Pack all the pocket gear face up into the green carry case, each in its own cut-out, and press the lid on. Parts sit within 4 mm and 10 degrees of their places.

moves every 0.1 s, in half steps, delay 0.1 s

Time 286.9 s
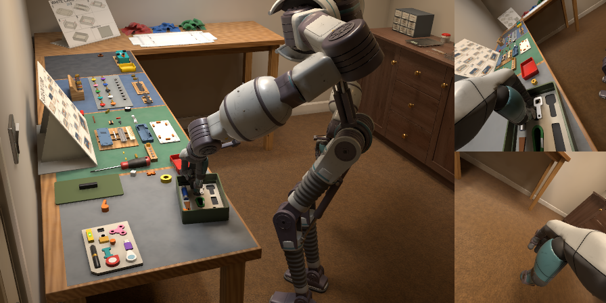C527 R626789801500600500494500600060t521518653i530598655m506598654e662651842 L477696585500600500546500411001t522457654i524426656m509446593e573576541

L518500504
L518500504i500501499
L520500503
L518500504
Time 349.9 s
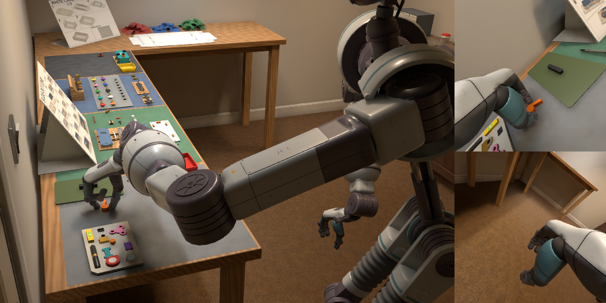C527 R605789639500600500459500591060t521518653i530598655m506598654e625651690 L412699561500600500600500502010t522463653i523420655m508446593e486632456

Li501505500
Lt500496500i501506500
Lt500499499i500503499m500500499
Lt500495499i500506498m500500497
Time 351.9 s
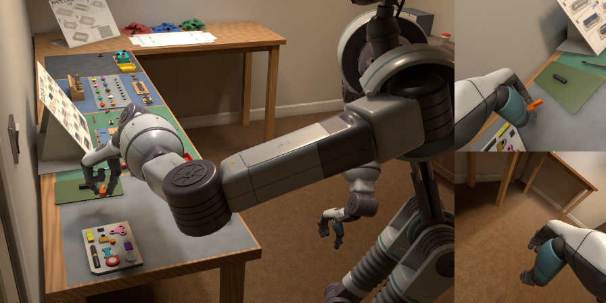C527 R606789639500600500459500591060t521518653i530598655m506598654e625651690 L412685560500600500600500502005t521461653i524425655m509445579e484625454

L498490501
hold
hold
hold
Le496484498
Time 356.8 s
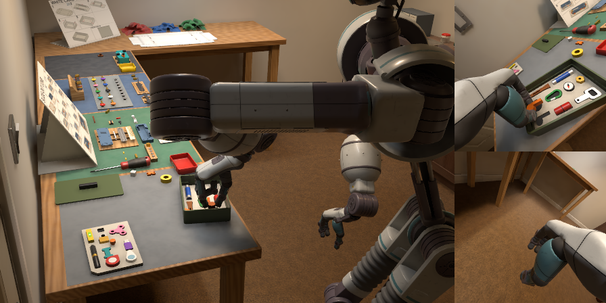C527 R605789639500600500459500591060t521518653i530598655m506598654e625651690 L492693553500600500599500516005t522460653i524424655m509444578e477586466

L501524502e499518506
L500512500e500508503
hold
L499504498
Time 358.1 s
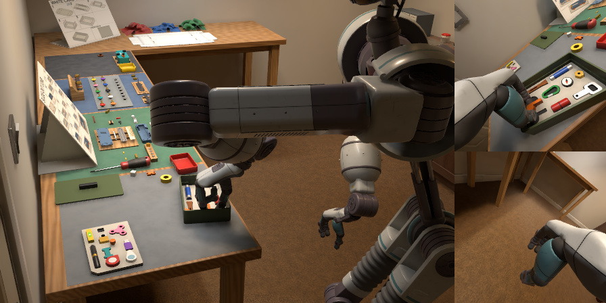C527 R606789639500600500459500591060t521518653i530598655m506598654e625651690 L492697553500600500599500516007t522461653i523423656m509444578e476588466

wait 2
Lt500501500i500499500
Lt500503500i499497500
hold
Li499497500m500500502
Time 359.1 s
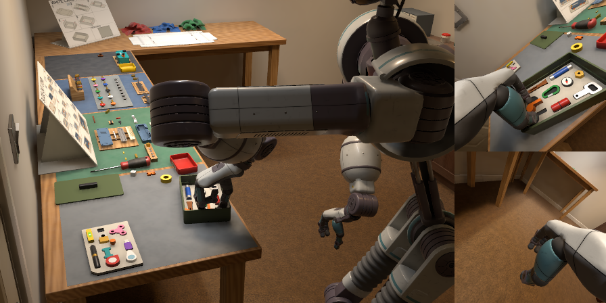C527 R605789639500600500459500591060t521518653i530598655m506598654e625651690 L492697553500600500599500516012t522464653i523419655m509445586e476588466

Lm500500506
hold
Lm500500502
hold
L500496500m500500501
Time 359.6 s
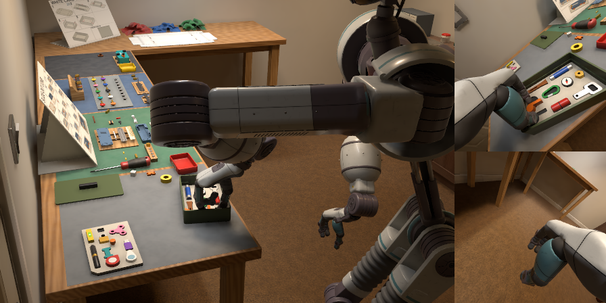C527 R605789639500600500459500591060t521518653i530598655m506598654e625651690 L492697553500600500599500516011t522464653i523419654m509446592e476588466

L500476500
L498452501e503466490
L491426504500504500500t500497500i500503500e505440484
L480406510500510500500e510424473
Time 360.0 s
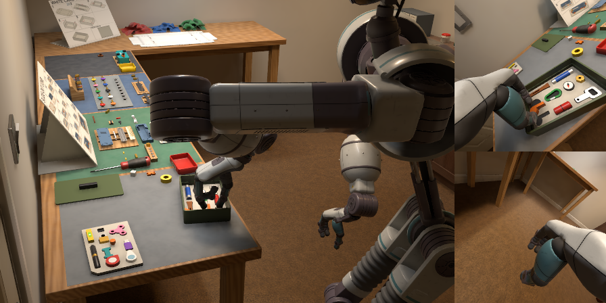C527 R605789639500600500459500591060t521518653i530598655m506598654e625651690 L491688554500600500599500515011t522464653i523420654m509446593e477581464

L461392518500522500500t500497500i501503500e518408460
L444388526500530500500t500497500i501504500e525404452
L432386530499534498500e530406446
L432386530500536497500t500497500i500503500e534418445
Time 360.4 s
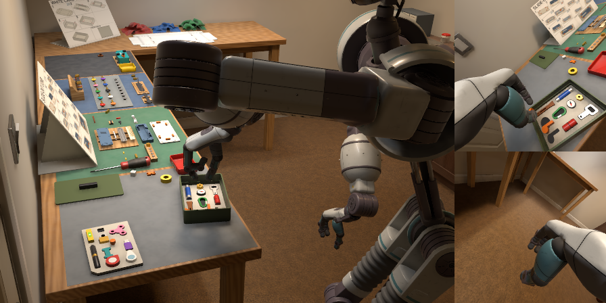C527 R605789639500600500459500591060t521518653i530598655m506598654e625651690 L481665558500600499600500496004t522460653i524424655m509446593e482562456

L434386531502540499500t500497500i500503500e536426444
L435392530502546499500i500503500e535442447
L443414524500558500500t499497500i500503500e532464442
L456442517502568499500t499497500i500504500e528486440
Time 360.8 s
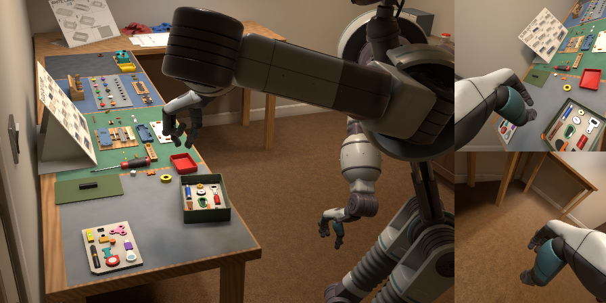C527 R605789639500600500459500591060t522518653i530598655m506598654e625651690 L468643564500600499593500462000t522457653i524428655m509446593e489549445

L484506505502574499500t499497500e516520441
L508552494503574500500t500497500i500504500e508540447
L534600482502570499500t500497500i500504500e499564454
L547622476500564497500t500497500i500504500e494570465
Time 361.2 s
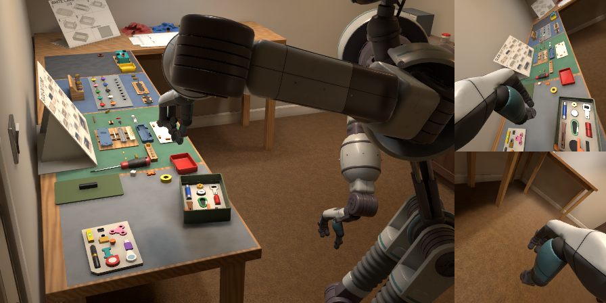C527 R606789639500600500459500591060t521518653i530598655m506598654e625652690 L469651564499600499562500422000t521453653i525432655m509446593e491556436

L553626474500560497500t500497500e493558478
L553626474500556497500t500497500i500502500e491548491
L551616478500550497500t501500500e488540504
L546598479502542499500t501496498i501506498m500500499e489542505
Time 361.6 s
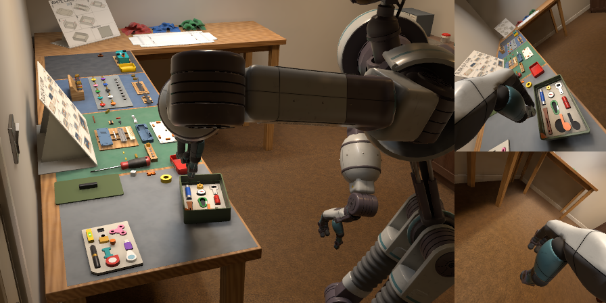C527 R605789639500600500459500591060t521518653i530598655m506598654e625651690 L479675559499600500526500404000t521452653i525434655m509446593e489566434

L539570482500528497500t501492498i502510497m500501496e494548492
L529542486499516498500t500493498i501507498
L519518491t500497499i500503499m500500496
L510508497500502500500m500500496
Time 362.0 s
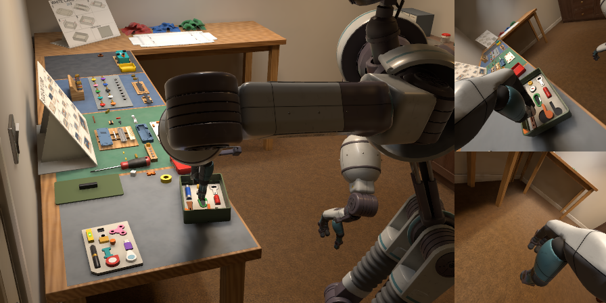C527 R605789639500600500459500591060t521518653i530598655m506598654e625651690 L485685556500600500512500401000t521451653i525436655m509446589e488573432

L504504499i501503499
Lm500499498
hold
Lt500497499
Li500503499
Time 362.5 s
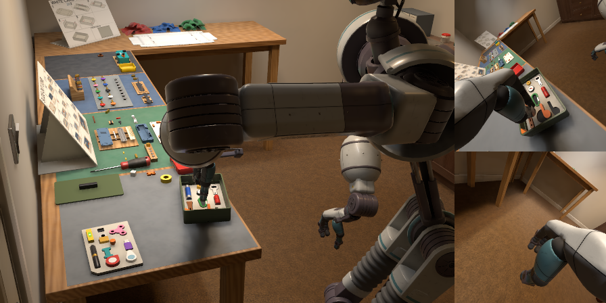C527 R605789639500600500459500591060t521518653i530598655m506598654e625651690 L486685556500600500512500401000t521452653i526435655m509445585e488573432

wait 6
Li501502499
Lt500498499
hold
hold
hold
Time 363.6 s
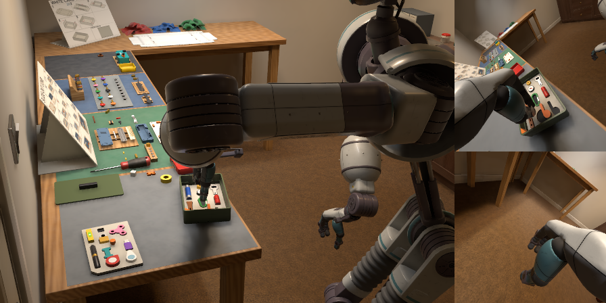C527 R605789639500600500459500591060t521518653i530598655m506598654e625651690 L486685556500600500512500401000t521451653i526435655m509445585e488573432

hold
hold
hold
hold
hold
hold
hold
hold
Lt500497500
hold
hold
Li500503499
hold
hold
hold
hold
hold
hold
Lt500498499
hold
hold
hold
hold
hold
hold
hold
hold
hold
hold
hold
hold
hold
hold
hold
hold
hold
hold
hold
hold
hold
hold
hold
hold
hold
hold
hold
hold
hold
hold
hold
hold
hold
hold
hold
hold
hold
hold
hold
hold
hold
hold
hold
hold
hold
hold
Lt500498499
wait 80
Lt500497500
hold
hold
hold
hold
hold
hold
hold
hold
hold
hold
hold
hold
hold
Lt501498499
hold
hold
Lt500498499
hold
hold
hold
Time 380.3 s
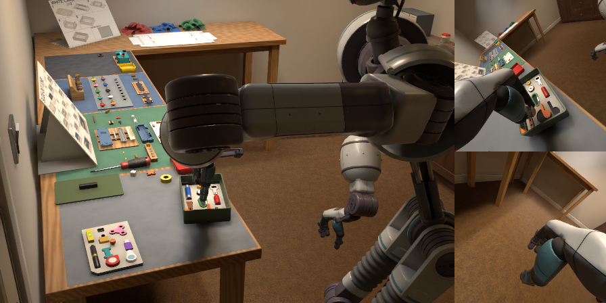C527 R605789639500600500459500591060t521518653i530598655m506598654e625651690 L486685556500600500512500401000t521452653i525435655m509445585e488573432

hold
hold
hold
hold
hold
hold
hold
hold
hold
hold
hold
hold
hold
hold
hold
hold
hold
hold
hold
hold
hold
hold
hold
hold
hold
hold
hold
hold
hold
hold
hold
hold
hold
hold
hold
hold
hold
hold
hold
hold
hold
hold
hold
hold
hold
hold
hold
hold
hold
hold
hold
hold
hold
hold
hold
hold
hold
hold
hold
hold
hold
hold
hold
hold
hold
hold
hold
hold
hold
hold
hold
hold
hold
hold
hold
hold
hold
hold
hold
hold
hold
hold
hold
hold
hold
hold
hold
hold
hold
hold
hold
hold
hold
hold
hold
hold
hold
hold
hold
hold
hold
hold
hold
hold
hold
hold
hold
Lt500497499
hold
hold
hold
hold
hold
hold
hold
hold
hold
hold
hold
hold
hold
hold
hold
hold
hold
hold
Lt500498500
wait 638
Li501502500
hold
hold
Li500503499
hold
hold
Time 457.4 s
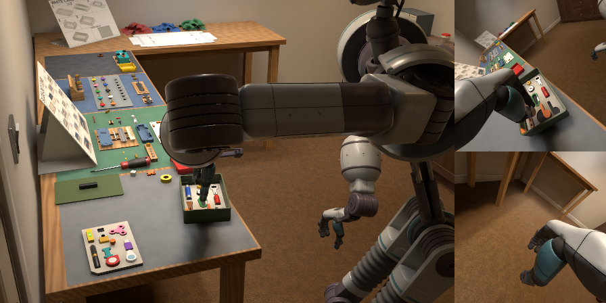C527 R605789639500600500459500591060t521518653i530598655m506598654e625651690 L486685556500600500512500401000t521452653i526435655m509445585e488573432

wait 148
Lt500498499
hold
hold
hold
hold
hold
hold
hold
hold
hold
hold
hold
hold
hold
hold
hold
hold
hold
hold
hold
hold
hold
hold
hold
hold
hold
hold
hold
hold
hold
Lt501497499
hold
hold
hold
hold
hold
hold
hold
hold
hold
hold
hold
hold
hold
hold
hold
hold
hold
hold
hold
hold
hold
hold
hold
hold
Lt500498499
hold
hold
hold
hold
hold
hold
hold
hold
hold
hold
hold
hold
hold
Li500503499
Lt500497500
hold
hold
Lt501497499
hold
hold
hold
hold
Li501502499
hold
hold
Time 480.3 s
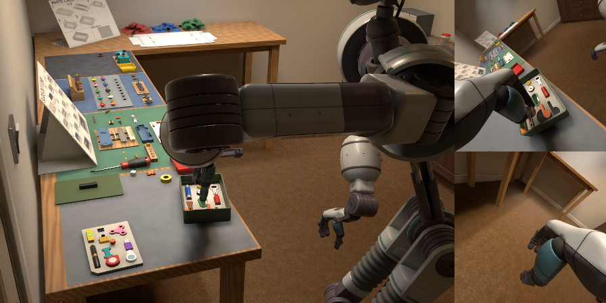C527 R605789639500600500459500591060t521518653i530598655m506598654e625651690 L486685556500600500512500401000t521452653i525435655m509445585e488573432

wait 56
Lt500498499
hold
hold
hold
hold
hold
hold
hold
hold
hold
hold
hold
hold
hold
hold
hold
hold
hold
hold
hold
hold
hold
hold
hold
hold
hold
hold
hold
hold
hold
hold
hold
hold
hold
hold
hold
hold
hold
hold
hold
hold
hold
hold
Lt501497500
hold
hold
hold
hold
hold
hold
L501504502500490500500t500498499
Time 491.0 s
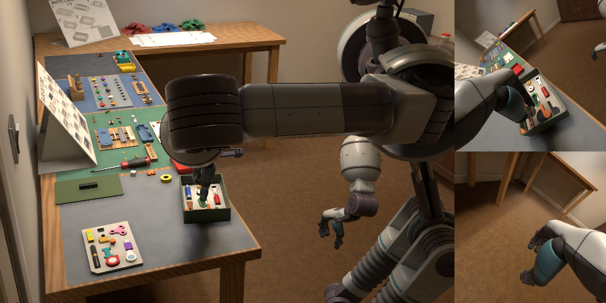C527 R605789639500600500459500591060t521518653i530598655m506598654e625651690 L486685556500600500512500401000t521451653i526435655m509445585e488573432

L501510502500480500500
L501528502500478500500
L500540500500484500500
L500544500
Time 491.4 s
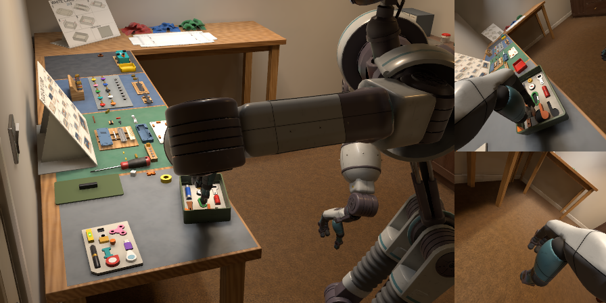C527 R606789639500600500459500591060t521518653i530598655m506598654e625651690 L486690557500600499525499403000t521451653i526435655m509445585e489585429

L498536501501498502500
L501526502
L502518499
L500510500
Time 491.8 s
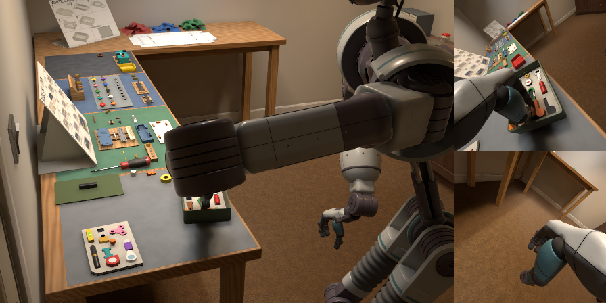C527 R605789639500600500459500591060t521518653i530598655m506598654e625651690 L486696557500600500526500403000t521451653i526435655m509445585e489591428

L500506500
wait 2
L502500499
L504496499i500502500e498492501
L510496500e498494501
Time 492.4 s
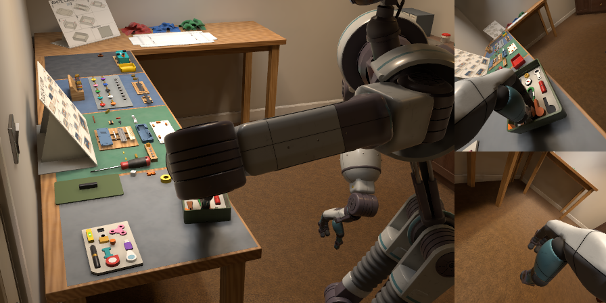C527 R606789639500600500459500591060t521518653i530598655m506598654e625652690 L486696557500600500526500403000t521452653i526435655m509445585e489591428

L514496502
L517498503
L517498503t501494499i501506498
L518500501t501491498i501509497m500500498
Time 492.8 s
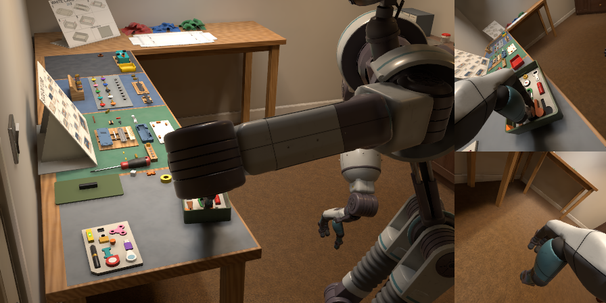C527 R605789639500600500459500591060t521518653i530598655m506598654e625652690 L489695557500600500526500403000t521452653i526435655m509445585e489592428

L518500501m500500496
hold
Lt502491497i501509497m500500497
Lm500499497
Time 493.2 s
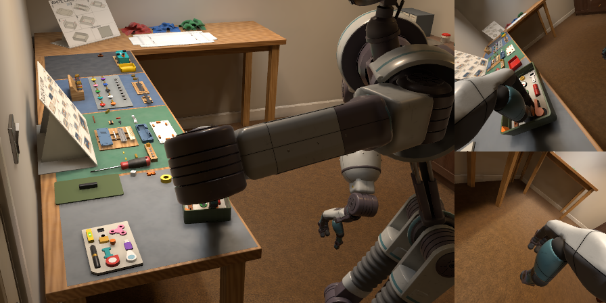C527 R605789639500600500459500591060t521518653i530598655m506598654e625652690 L492695557500600500526500403000t521451653i525436655m509445581e489593428

hold
hold
L503500500
L504500502
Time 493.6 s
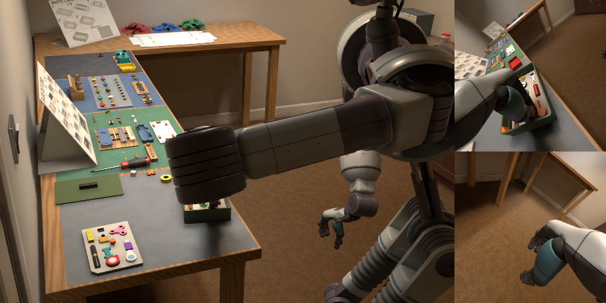C527 R605789639500600500459500591060t521518653i530598655m506598654e625652690 L492695557500600500526500403000t521450653i525436655m509444579e489593428

L504500502
L504500502t501498499i500503499m500500499
L506500501i501502499m500500502
L506500501t501498499m500501504
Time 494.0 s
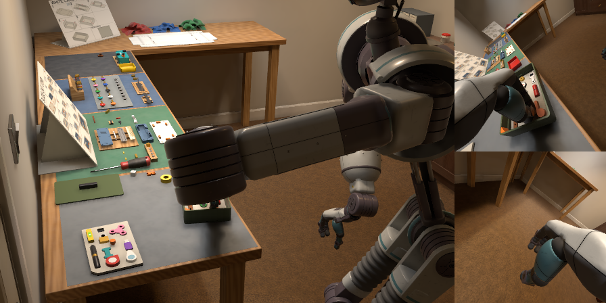C527 R605789639500600500459500591060t521518653i530598655m506598654e625652690 L492695558500600500526500403000t520451653i525436655m509444579e489594428

L504500499m500501505
L503502498
Lm500500502
hold
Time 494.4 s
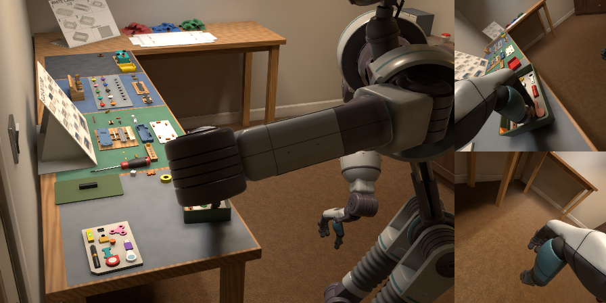C527 R605789639500600500459500591060t521518653i530598655m506598654e625652690 L493695558500600500526500403000t521451652i526435655m509445584e489594428

L501500502m500500501
L501500504
Lm500500501
L498500501
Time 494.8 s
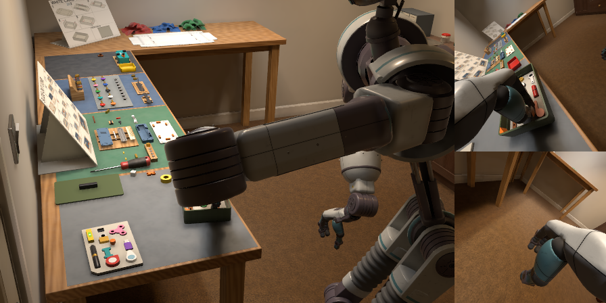C527 R605789639500600500459500591060t521518653i530598655m506598654e625652690 L493695558500600500526500403000t521451652i526435655m509445585e489594428

L493488498
L489472495t501498499
L488456497e502454496
L490450500e502450499
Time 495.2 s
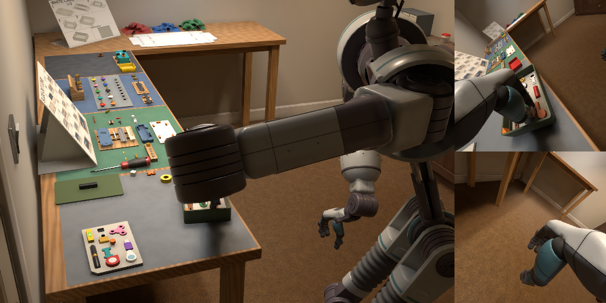C527 R605789639500600500459500591060t521518653i530598655m506598654e625652690 L492692558500600500526500403000t521452652i526435655m509445585e489589427

L493460500e502460499
L496476501
L497488500
hold
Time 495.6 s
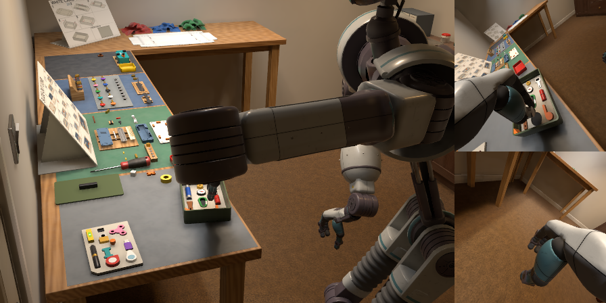C527 R606789639500600500459500591060t521518653i530598655m506598654e625652690 L490685557500600500526500403000t521452652i526435655m509445585e489583427

L500498500
hold
hold
L483500515500490500500t501500500i500501500m500500501
L462500530500480500500t500506501i499493501m500501503
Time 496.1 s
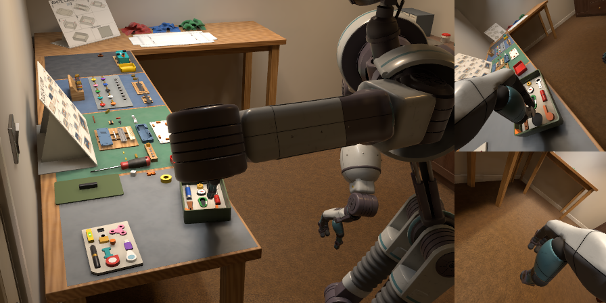C527 R605789639500600500459500591060t521518653i530598655m506598654e625651690 L489684558500600500528500404000t521452652i526435655m509445585e489584428

L441500548500470500500t500512501i497483502m500500506e480528540
L426500561500460500500t500513501i498484500m500500506e474532556
L413498574501452502500e469536572
L405500580501448502500m500500502e467538586
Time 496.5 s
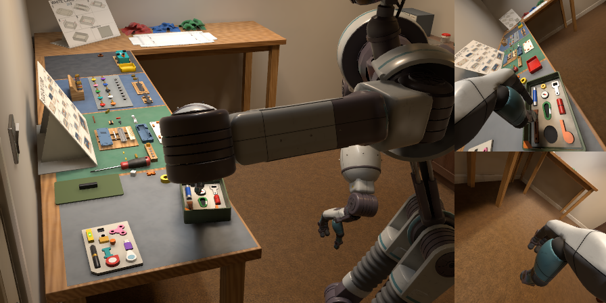C527 R605789639500600500459500591060t521518653i530598655m506598654e625651690 L475684570501600500553499415012t521465653i524419655m509446592e484590439

L400500583500446503500t500501500e468536595
L398498584501446504500e471530603
L398498584501446504500t500499500e474528610
L398498584501446504500e479524617
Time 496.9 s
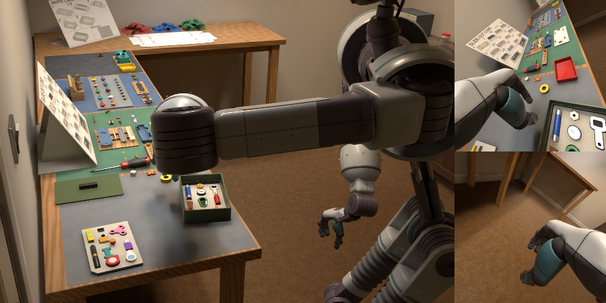C527 R606789639500600500459500591060t521518653i530598655m506598654e625652690 L454684587501600500581499441013t521466653i524418655m509446593e478596460

L398496584501446504500e485522622
L401498582501448504500e492520628
L412506572501454504500e497522618
L426512561501462504500e504520604
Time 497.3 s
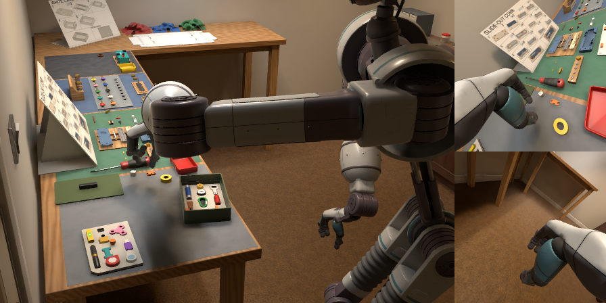C527 R605789639500600500459500591060t521518653i530598655m506598654e625651690 L436684602502600500595499470013t521465653i524418655m509446593e476599479

L447516543500476503500
L469518525500488503500
L484518509
L494510502
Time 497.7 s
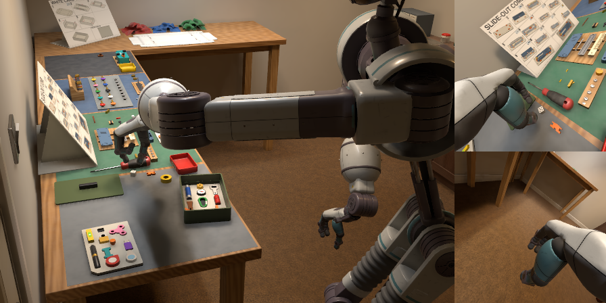C527 R606789639500600500459500591060t521518653i530598655m506598654e625651690 L426688610501600500599499485013t521465653i524418655m509446593e477604496

hold
hold
hold
L497518510
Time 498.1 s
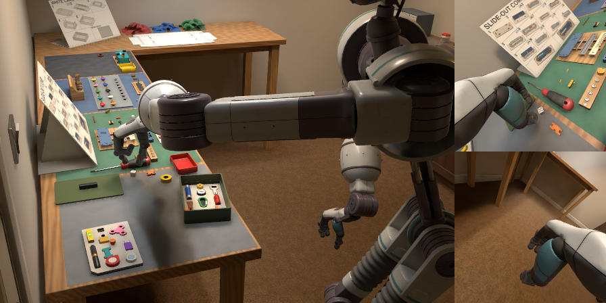C527 R605789639500600500459500591060t521518653i530598655m506598654e625651690 L426688610500600500599500485013t521465653i524418655m509446593e477604496

L494536519500502500500
L497550517
L498548507e504524512
L500538500e504516505
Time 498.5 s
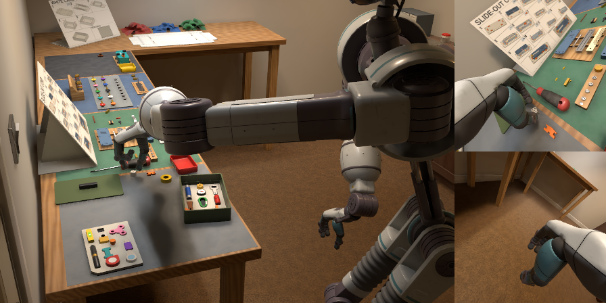C527 R605789639500600500459500591060t521518653i530598655m506598654e625651690 L425696613501600500599499484013t521465653i524418655m509446593e478608500

L500524497
L500510500
L502508499
L503508500i499500500
